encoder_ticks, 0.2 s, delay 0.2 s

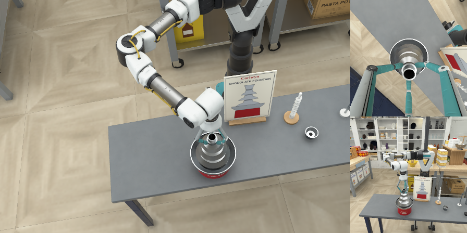R joints 104 59 -105 93 -84 86 105, 528 -302 259, 0 1 -100, -29 96 0, 39, tips 0 -24 199, 23 14 199, -23 14 199. Torso joints 421. Base. Camera 1087 -431 1519, -49 1 -87, 21 97 -11
3226,2724,859,3105,1095,3026,3246,39,0,-24,199,23,14,199,-23,14,199,421,0,0,2048

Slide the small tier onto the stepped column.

3267,2720,845,3102,1117,3048,3245,46,0,-29,199,27,16,199,-26,16,199,420,0,0,2048
